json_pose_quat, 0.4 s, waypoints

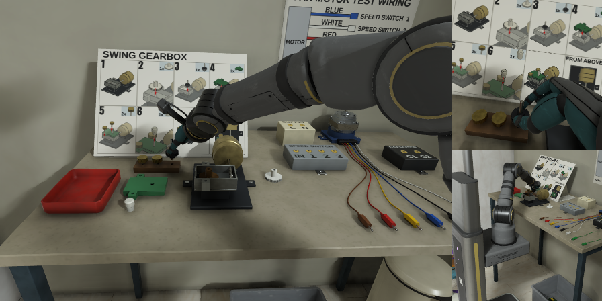R 548 398 912, 19 59 -78, 96 -27 3, 8, tips 12 25 104, 14 53 105, 6 38 53. Base. Camera -33 319 1179, 90 -8 -42, -7 -100 4
{"arm": {"position": [0.548, 0.398, 0.912], "rotation": [0.187, -0.748, -0.575, -0.273], "gripper": 0.008, "thumb": [0.012, 0.025, 0.104], "index": [0.014, 0.053, 0.105], "middle": [0.006, 0.038, 0.053]}, "base": [0.000, 0.000, 0.000]}

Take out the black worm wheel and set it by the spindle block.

{"arm": {"position": [0.551, 0.400, 0.910], "rotation": [0.187, -0.747, -0.575, -0.275], "gripper": 0.000, "thumb": [0.013, 0.030, 0.103], "index": [0.014, 0.047, 0.104], "middle": [0.006, 0.037, 0.053]}}
